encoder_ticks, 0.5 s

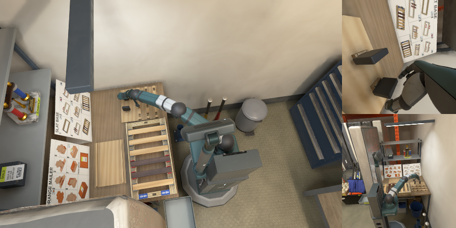R joints -50 66 48 16 -50, 594 623 87, 58 -2 -81, 3 100 0, 45, tips 15 5 124, 15 88 126, 7 43 74. Torso joints 593. Base. Camera -307 342 1640, 40 -3 -91, -15 -99 -3
1474,2803,2595,2231,1482,45,15,5,124,15,88,126,7,43,74,593,0,0,2048

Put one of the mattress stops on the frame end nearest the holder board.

1473,2818,2596,2215,1483,45,14,5,124,15,88,126,7,43,74,593,0,0,2048
